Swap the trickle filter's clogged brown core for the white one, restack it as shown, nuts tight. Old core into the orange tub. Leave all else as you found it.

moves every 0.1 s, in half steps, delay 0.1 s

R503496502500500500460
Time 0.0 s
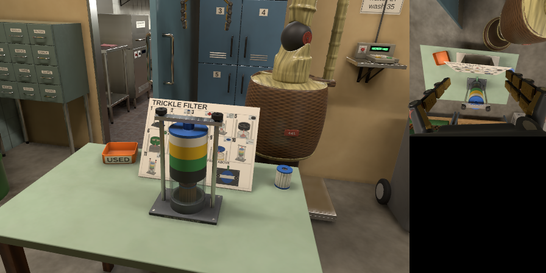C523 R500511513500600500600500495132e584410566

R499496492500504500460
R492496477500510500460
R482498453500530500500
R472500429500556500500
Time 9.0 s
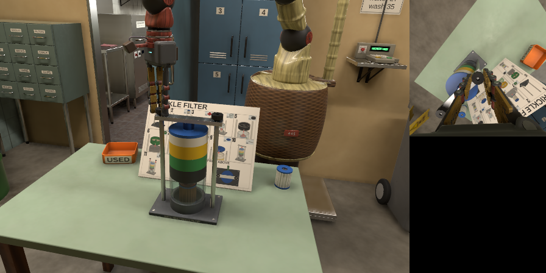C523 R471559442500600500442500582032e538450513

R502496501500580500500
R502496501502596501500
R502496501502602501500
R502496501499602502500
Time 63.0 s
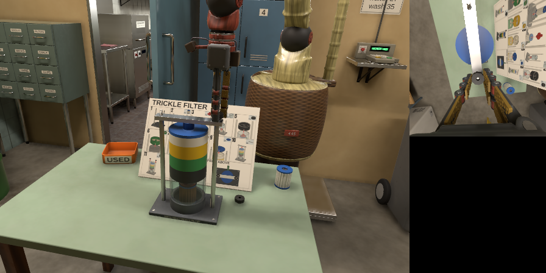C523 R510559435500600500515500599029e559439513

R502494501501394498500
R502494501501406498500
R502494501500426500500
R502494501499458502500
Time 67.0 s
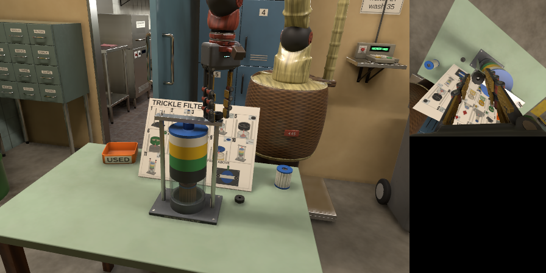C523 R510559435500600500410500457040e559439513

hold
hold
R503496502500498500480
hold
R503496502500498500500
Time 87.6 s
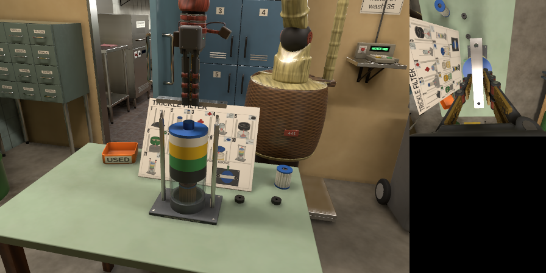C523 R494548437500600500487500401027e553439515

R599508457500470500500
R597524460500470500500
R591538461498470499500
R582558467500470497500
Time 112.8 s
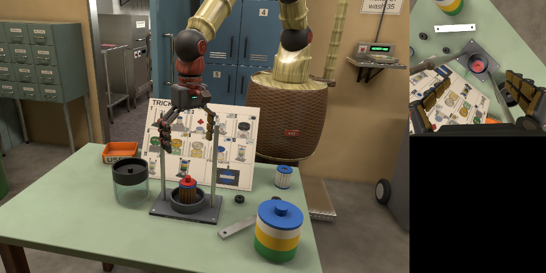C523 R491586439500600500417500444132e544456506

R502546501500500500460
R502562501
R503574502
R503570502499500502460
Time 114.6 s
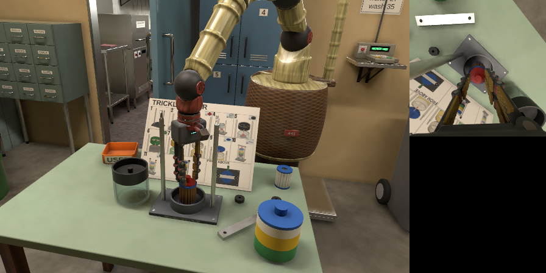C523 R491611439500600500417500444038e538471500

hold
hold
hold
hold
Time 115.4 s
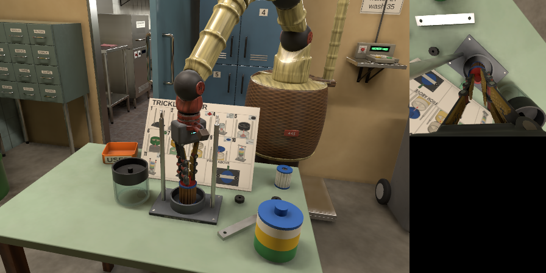C523 R490611438500600500417500444016e538471500

hold
R502490501
R502482501
R503474502
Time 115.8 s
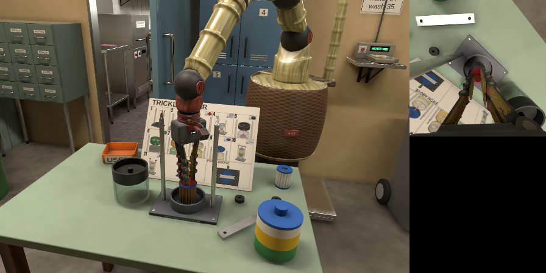C523 R490611438500600500417500444016e538471500

R503470502
R502472501
hold
hold
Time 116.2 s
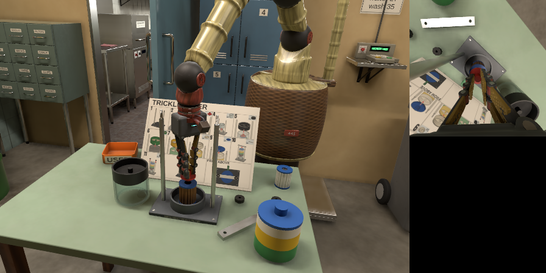C523 R491606438500600500417500444016e540468501

hold
hold
R503484500
R503472492
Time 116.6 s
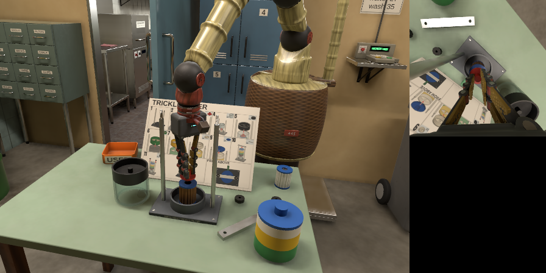C523 R490606438500600500417500444015e539468501

R500470468
R496482443
R494502422
R494522412
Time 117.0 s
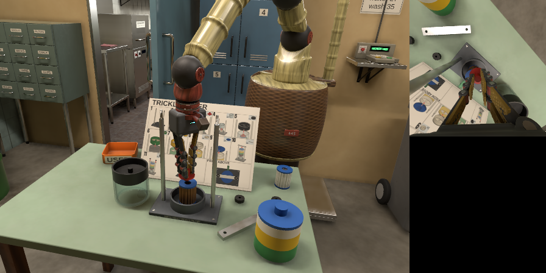C523 R490601429500600501417501444015e540469498

R495546423
R497566442
R500578466
R501580481
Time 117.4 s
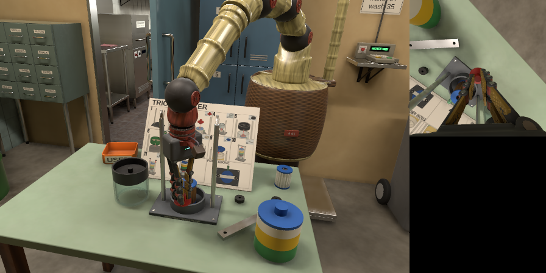C523 R488614413501600502417502444015e539487488

R500568493
R500552500
R500532503
R502518504
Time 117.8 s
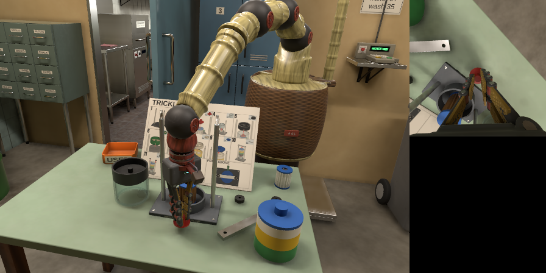C523 R488628411500600501417501444015e537501485

R503508502
R503506502
hold
hold
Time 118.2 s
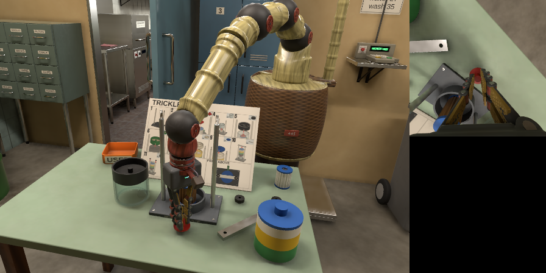C523 R488630411500600500417500444015e537503485

R502498504500500500540
R502496504500500500540
R502496504499500502540
R502496504499500502540
R502496504500500500540
R502494501500500500540
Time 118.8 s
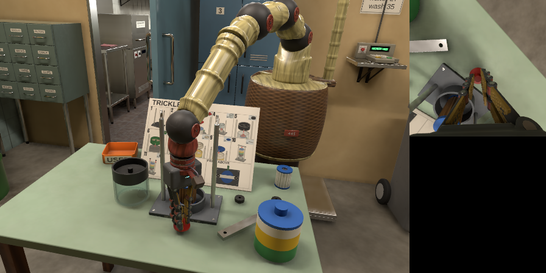C523 R488630412500600500417500444019e537503485

R502488501500500500540
R502480501500500500540
R502458501500500500536
R503434507
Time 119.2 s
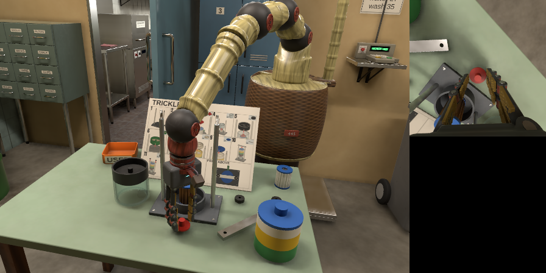C523 R488629411500600500417500444051e537502485

R504414522
R506408541
R505424565
R509450587
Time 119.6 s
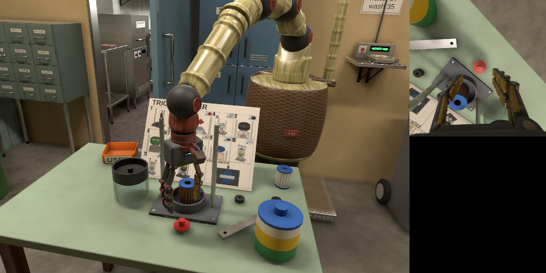C523 R488613416499600499417499444078e539486489

R512478594
R510496586
R508518562
R503534534
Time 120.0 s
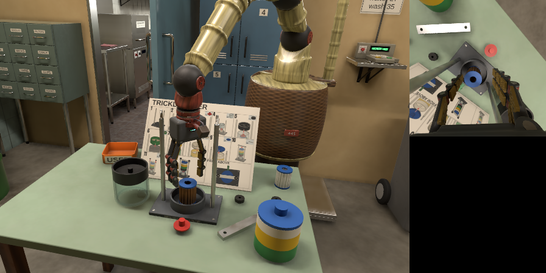C523 R490607434500600499417499444078e539471499

R502546514
R504546505
R503532502
R502514504
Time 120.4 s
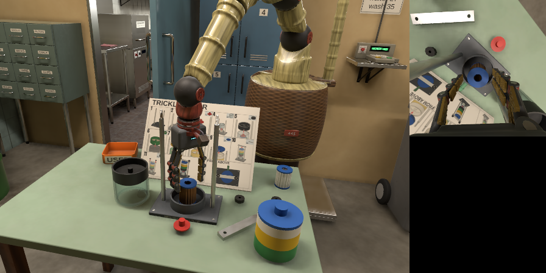C523 R490617438500600500417500444078e537475498

R502502504
hold
hold
hold
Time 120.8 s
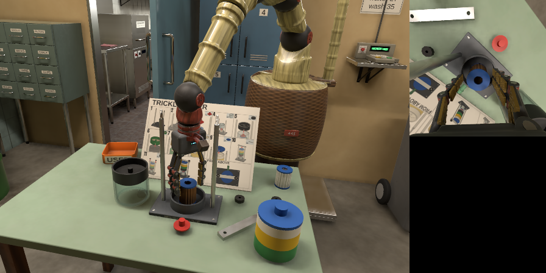C523 R491619439500600500417500444078e537477498

hold
R502496501500500500463
hold
hold
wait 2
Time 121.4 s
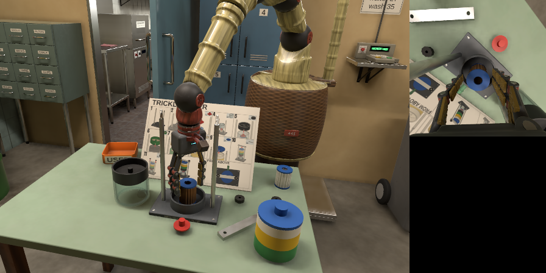C523 R490620438500600500417500444075e537477498

hold
hold
R502496501
hold
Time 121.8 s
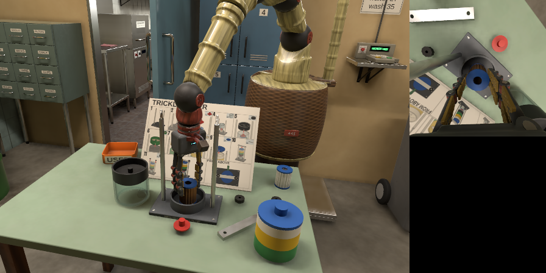C523 R490619438500600500417500444054e537477498

hold
hold
hold
R502492501
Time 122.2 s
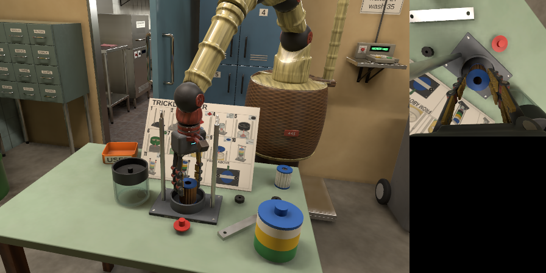C523 R490619438500600500417500444053e537477498

R502484501
R502474501
R502466504
R502472504
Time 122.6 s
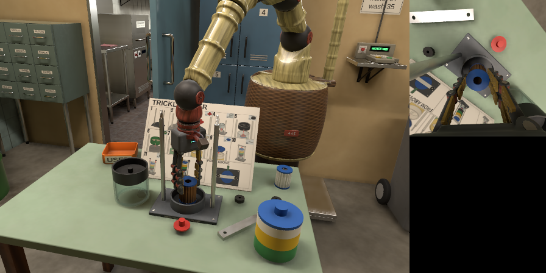C523 R490617438500600500417500444053e537475498

hold
hold
hold
R502494501
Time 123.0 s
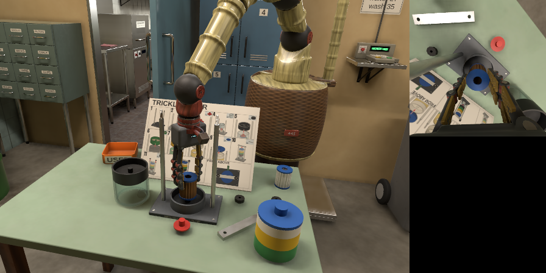C523 R490614439500600500417500444053e538473499

hold
hold
R503494502
hold
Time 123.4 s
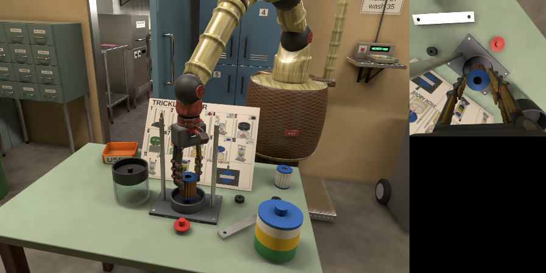C523 R490614438500600500417500444053e538473499

hold
hold
R502478501
R502456501
R502424501
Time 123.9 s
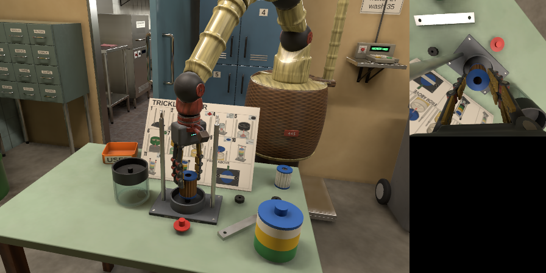C523 R490611438500600500417500444053e538472500

R502402504
R502388501
R502386501
R502386501
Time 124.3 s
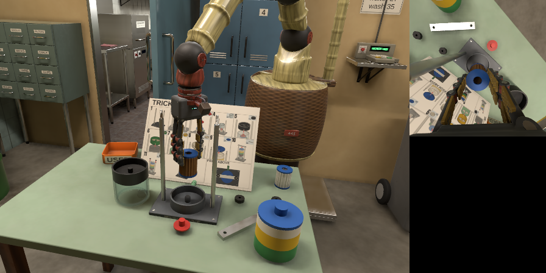C523 R491591439500600500417499444053e542460505

R500386500
R500384500
R500384503
R495384507
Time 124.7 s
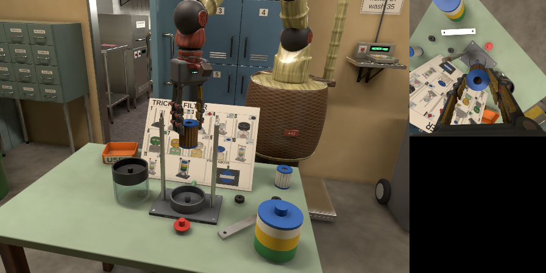C523 R490566438500600500417500444053e547448511

R488390516
R470402535
R452418554
R437440568500500500500
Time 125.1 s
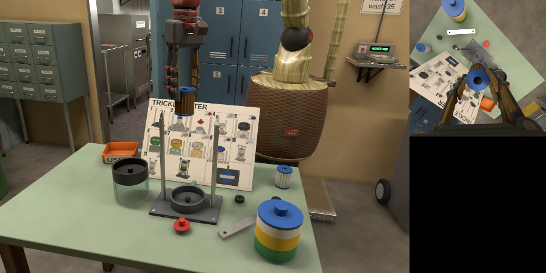C523 R486545444500600500417500444053e550439518

R430458575
R427472578
R427480578
R428490581
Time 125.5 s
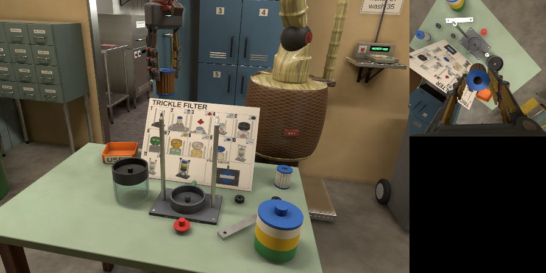C523 R470537460500600499418500443053e545436526

R428496584
R428502584
R428508581
R429516580
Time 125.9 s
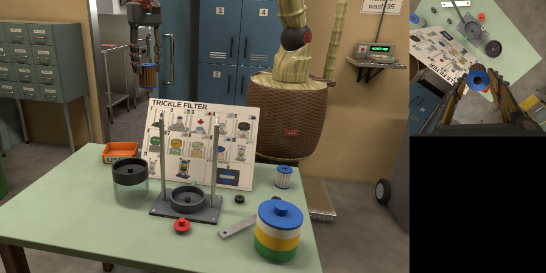C523 R454537478500600500418500443053e538437533

R429522580
R431534576
R434540573
R439552569
